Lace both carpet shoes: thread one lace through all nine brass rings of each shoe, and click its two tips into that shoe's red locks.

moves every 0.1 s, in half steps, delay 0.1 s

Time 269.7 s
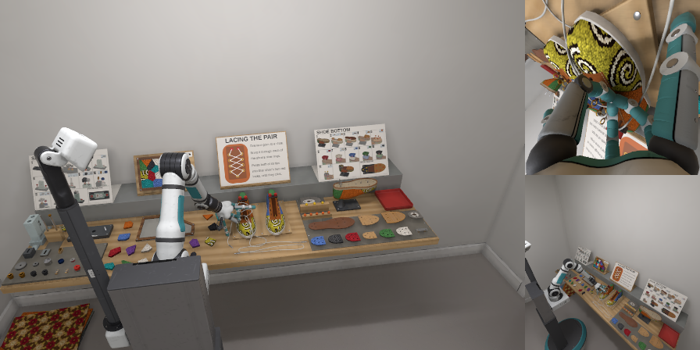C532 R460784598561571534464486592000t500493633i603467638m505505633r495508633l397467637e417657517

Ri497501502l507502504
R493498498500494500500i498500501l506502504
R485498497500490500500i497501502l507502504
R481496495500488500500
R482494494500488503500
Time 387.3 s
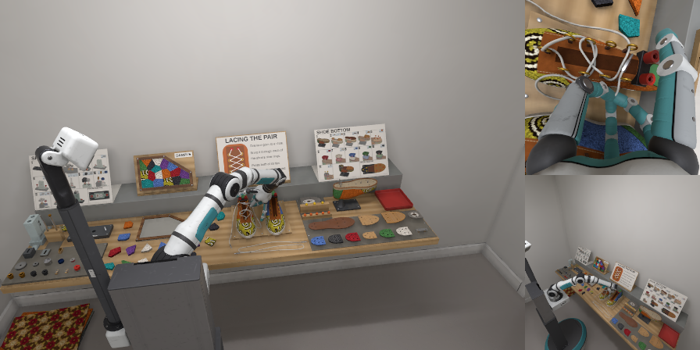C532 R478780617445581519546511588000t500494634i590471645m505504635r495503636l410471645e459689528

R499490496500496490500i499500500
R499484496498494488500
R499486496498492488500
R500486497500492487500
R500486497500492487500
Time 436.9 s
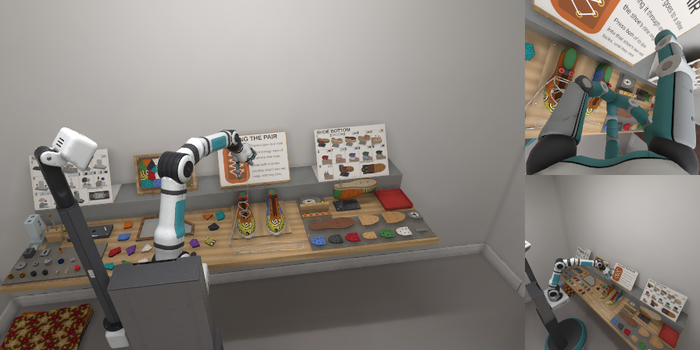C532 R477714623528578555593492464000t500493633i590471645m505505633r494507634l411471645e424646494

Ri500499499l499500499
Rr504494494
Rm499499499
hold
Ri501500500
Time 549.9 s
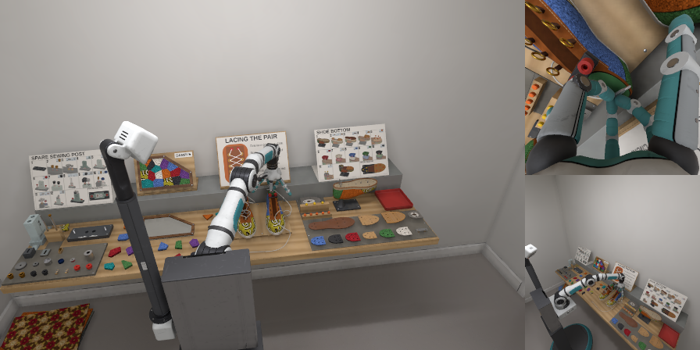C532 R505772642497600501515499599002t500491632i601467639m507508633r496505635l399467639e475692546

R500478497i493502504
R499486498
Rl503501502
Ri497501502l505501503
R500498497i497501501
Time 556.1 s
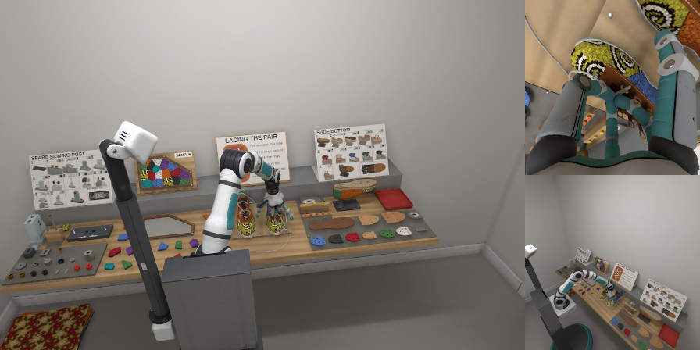C532 R508781601504599513521487597001t500491632i589471645m506509633r496504634l410470645e472658518

R495504497511498504500
R495504497511498504500
R495506497513498503500
R495504497513498503500
R495504497513498503500
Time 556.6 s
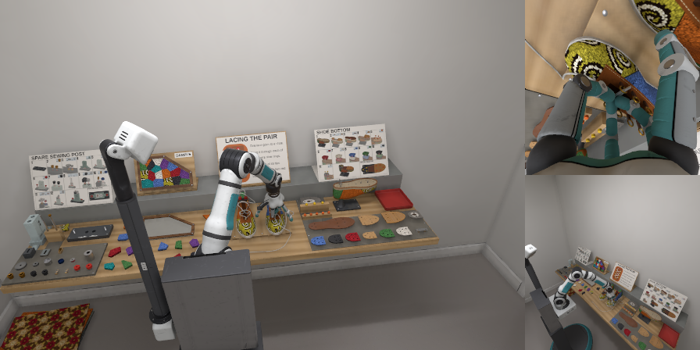C532 R507782601501597522521478595000t500492631i589471645m505509633r495504634l410470645e473656516

R496504498511498504500
R497504497511498504500
R496502498513498503500
R493502498513498503500
R493504498513498503500
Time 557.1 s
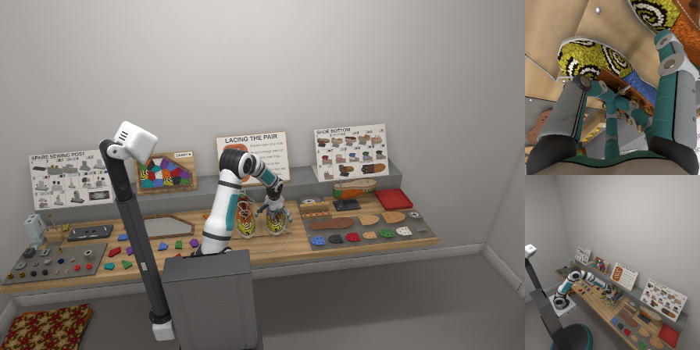C532 R506782602498594534521467592000t500492631i589471645m504510633r495503634l410470645e473655513

R493502498513500503500
R492502499513500503500
R492502499511498504500
R493500498507498502500
hold
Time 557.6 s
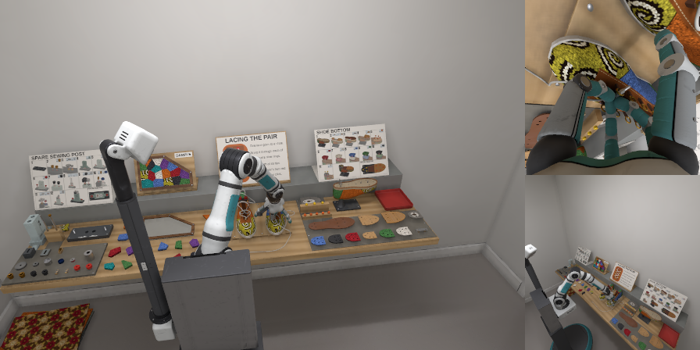C532 R506782602495590544522458588001t500492632i589471645m504510633r495503634l410470645e474654511

hold
hold
hold
Rt500501499i506498497m501497498r503500497l494498497
Rt500497500i513496492m503500499r500505498l488496492
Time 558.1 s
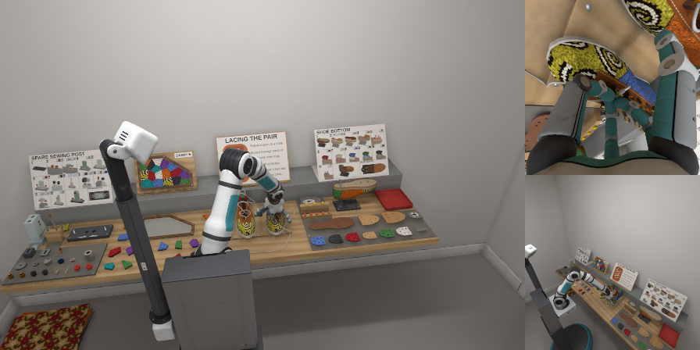C532 R506782602496590544522458588001t500492632i590470644m504510633r494503634l408470644e474654511

Rt500494501i518494489m504502500r497509499l481494487
Rt500494501i514496490m505502501r498508499l484495488
Ri510497492m505502501l489497491
R497500500t500499500i507498494
R496488498497498497500i504499497m505502502l497499497
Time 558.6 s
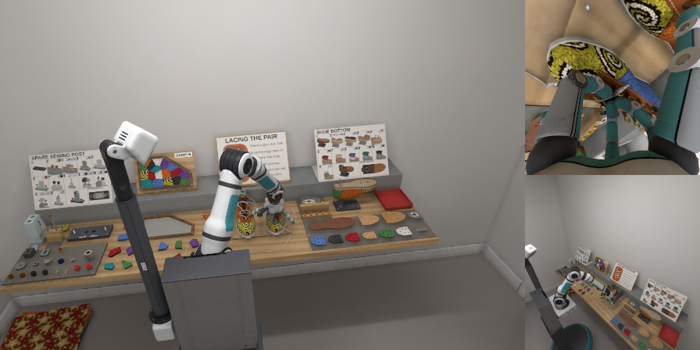C532 R505782602495590544522458588012t500485633i610464631m506511631r491511633l390464632e474654511

R495474497496496493500i503499498l496499496
R489466493492492484500
R487468487488488476500m499500500
R490476490486486470500
R492486494486484467500
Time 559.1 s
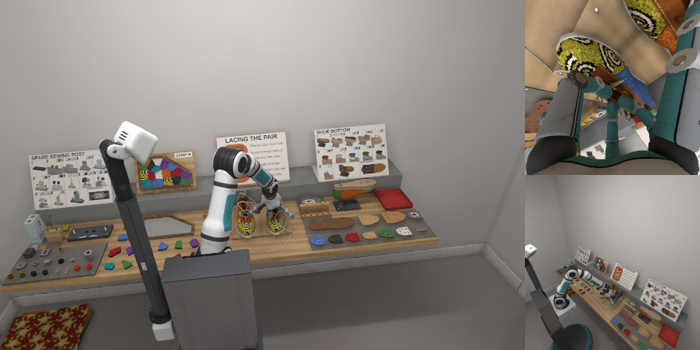C532 R503776600505592538510462592014t500485633i613463629m510513633r492512633l389464631e469651508

R495490497485482466500m499499500
R495494497483482464500
R496494498481482461500
R496496498478480461500
R492500499473476455500
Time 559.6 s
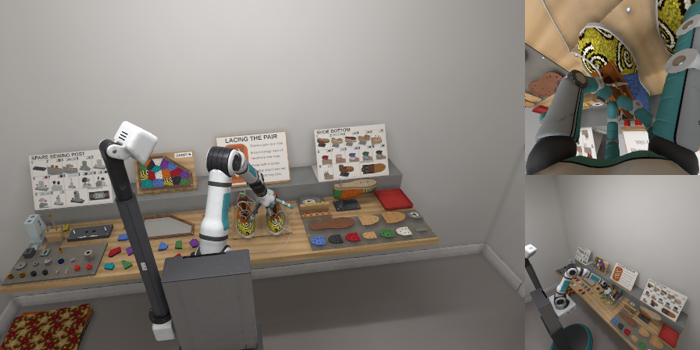C532 R502774600533591525481481596013t500485633i613463629m509512633r492512633l389464631e462650510

R488504502468474449500
R482506507472476450500
R476510509477480457500
R477512506484486469500
R480512504489492481500
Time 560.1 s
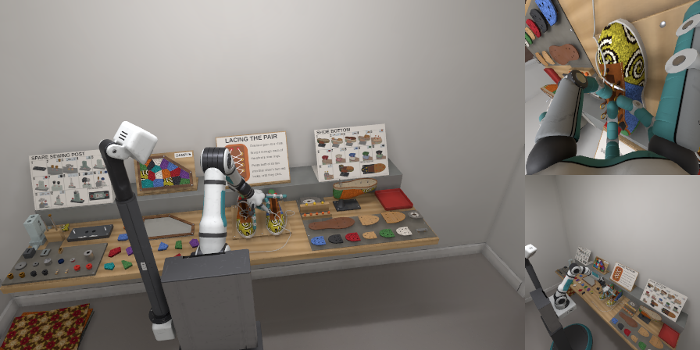C532 R499776601561578514462513592013t500485633i613463629m509512633r492512633l389464631e455655519

hold
hold
hold
R502500499500500500500
hold
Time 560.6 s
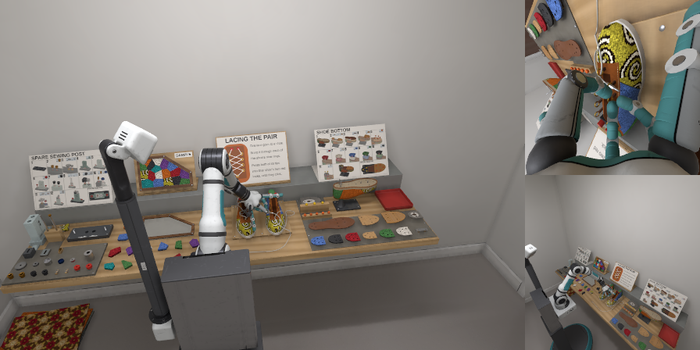C532 R497777601565575513461518590013t500485633i613463629m509512633r492512633l389464631e453657522

hold
R500498497
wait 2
R500504500496502501500
R500508503490506503500
R502512506487510506500
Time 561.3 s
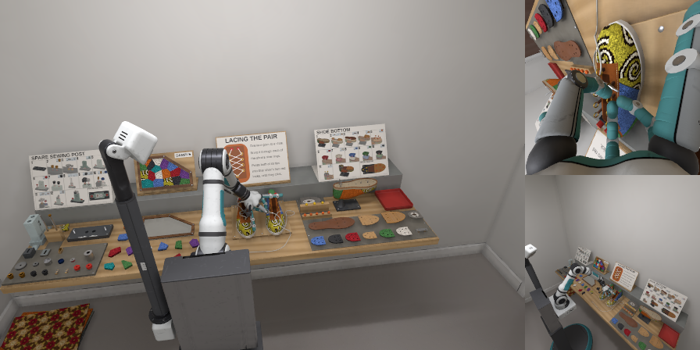C532 R496778602565576509462521590013t500485633i613463629m509512633r492512633l389464631e453659524

R505512506485512507500
R507514502487510506500i501500499
R507516502493506504500
R508516501497504503500
R509516498i502502499
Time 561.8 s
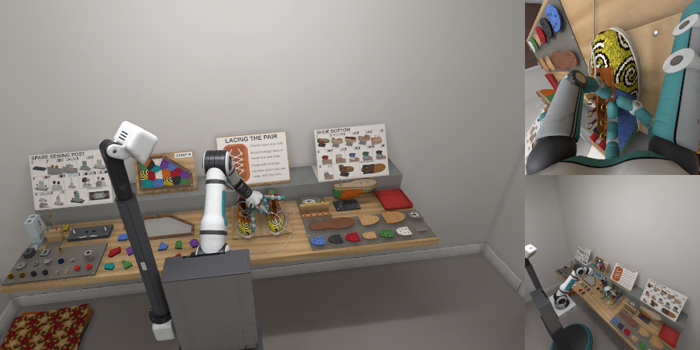C532 R498783603562579497467529590013t500485633i611462630m509512633r492512633l389464631e454664530

R507512496i504502497
R503506495i505502496
Ri503503498
hold
Rt500502500i501502499m499499500r501499500l498499498
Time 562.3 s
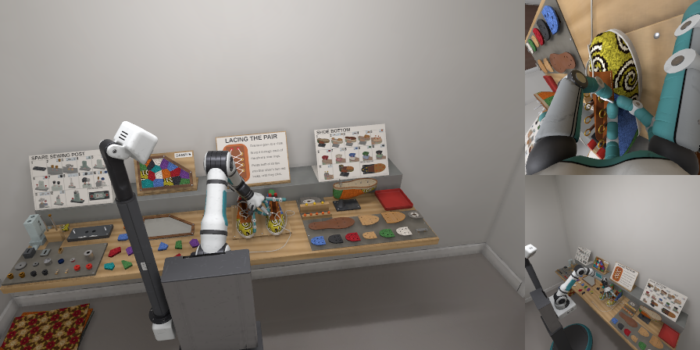C532 R499784602561579497467529590013t500485633i612463630m509512633r492512632l389464631e455664530

R499500498t500505500i501500499m497496500r503496500
Rt500505500m497496500
Rt500505500m497496500r503496500
Rt500505500m496495500r503496500
Rt500503500m495495501r504495501
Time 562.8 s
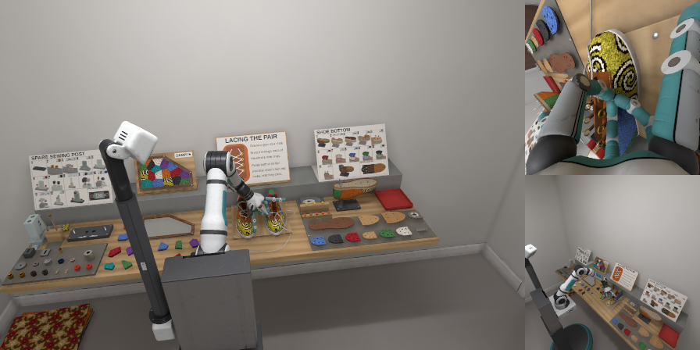C532 R499785602561579497468529590003t500492633i610464632m506507634r494508634l388464631e455665531

Rt500501498i502500498m498499497r502498497
Rt500503496i501501500m497498495r503497495l501500501
Rt500505494i497502503m496497493r504496492l505501504
Rt500505496i495502505m497497496r504496495l507502506
Ri493503505l507502505
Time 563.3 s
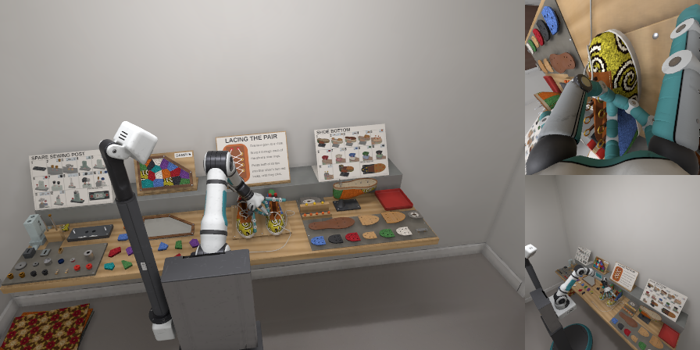C532 R499785602561579497468529590000t500493631i608464633m505506632r494507632l392465633e455665531

Rt500504498i494502505m498498498r503497497l506502505
Rt500503499i494502504m498499499r502497498l506502505
Ri494502504l506502504
Ri498501501l502501502
R502498499r503496497l501501501
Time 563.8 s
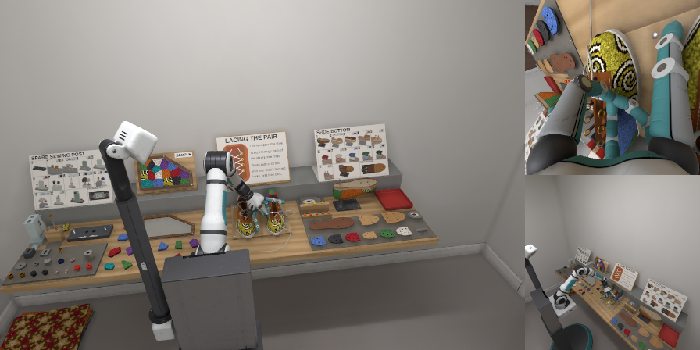C532 R499785602562579497468529590000t500493632i596469643m505506632r494507633l401468641e455665531

Rl502501501
Rl501500500
hold
Rl502500501
Rl504501502
R499498498500498500500
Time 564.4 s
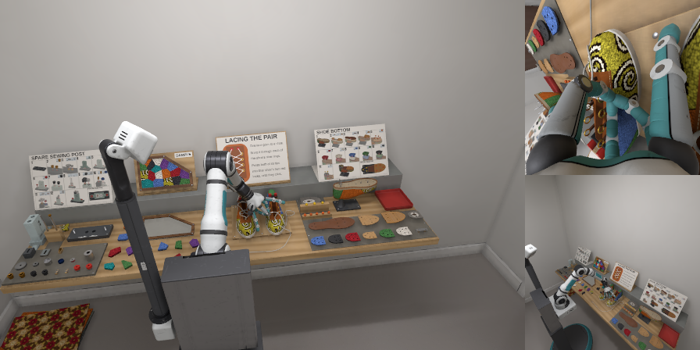C532 R499785602562579497468529590000t500493632i595469643m505506632r494507633l403468641e455665531

R493500498500492500500
R489500496500488500500m499498499r503496496l503501501
R486498493500488500500
R486496493500488500500
R486496493500488500500
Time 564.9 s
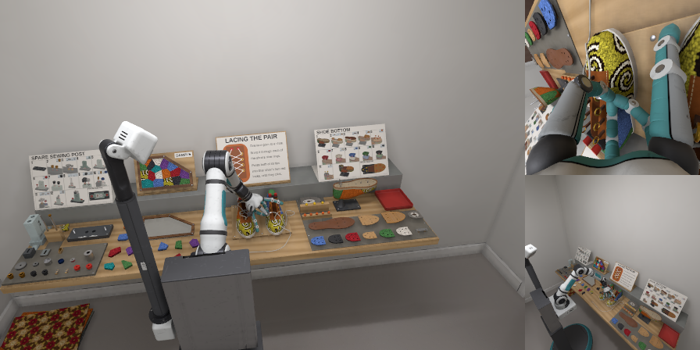C532 R497785602562579501462529588000t500493632i595469643m505506633r494507633l408470644e454663529

R489492493501490502500
R492478496
R490462498505504506500t500503497m498499499l501501501
R490444500512518518500
R491428502519532529500
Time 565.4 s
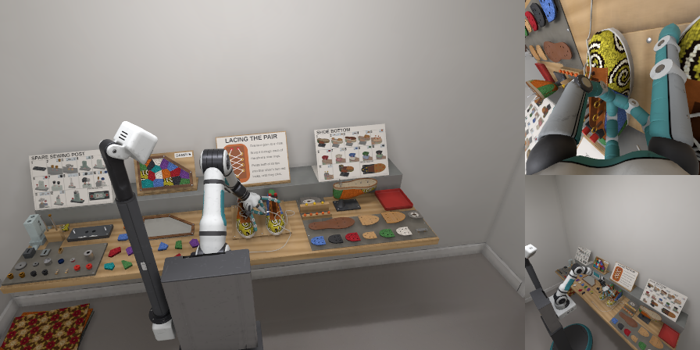C532 R493779601559581506458525587000t500493632i595469643m505506633r494507633l409470644e453657522

R491414505522542536500
R489404506527550535500t500504497r504495495
R492396506533554527500i504499497m498498498l501500500
R495390507535556520500
R498388507535556518500
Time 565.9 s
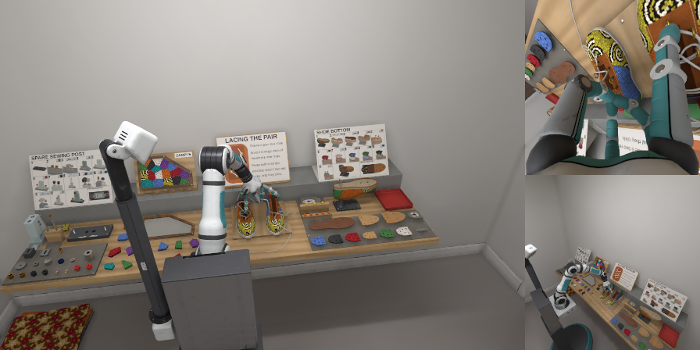C532 R490755603537592509496492600000t500493632i595469643m505506632r494507633l410471645e455648507

R499388506535556518500
R499388506535556518500
R499388506535556518500
R498388507534556516500
R498388504536556515500
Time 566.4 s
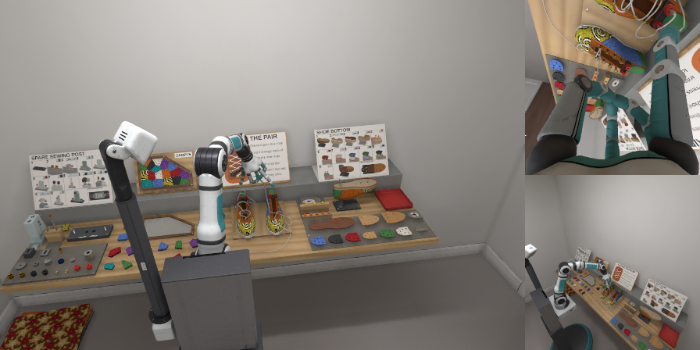C532 R489728605530593521544467584000t500493632i595470643m505506632r494507633l411471645e454643495

R498388507537556513500
R498388504539558512500
R497390505540558511500
R497390505542558510500
R497390505545558510500
